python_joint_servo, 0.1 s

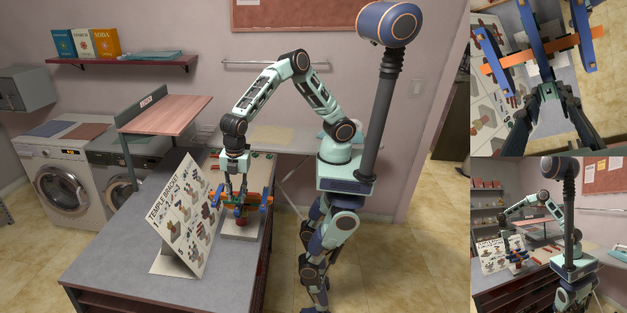R joints -21 35 38 89 -23 64 -26, 389 392 218, 0 0 -100, -100 -1 0, 31. Torso joints 430. Base. Camera 182 1160 844, 22 -84 -50, -97 -24 -3
arm.servo_j([-0.368, 0.607, 0.662, 1.561, -0.403, 1.114, -0.457])
arm.gripper.move(0.031)
torso.move(0.430)
base.move(0.000, 0.000, 0.000)

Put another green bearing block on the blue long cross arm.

arm.servo_j([-0.393, 0.626, 0.665, 1.538, -0.415, 1.122, -0.467])
arm.gripper.move(0.022)
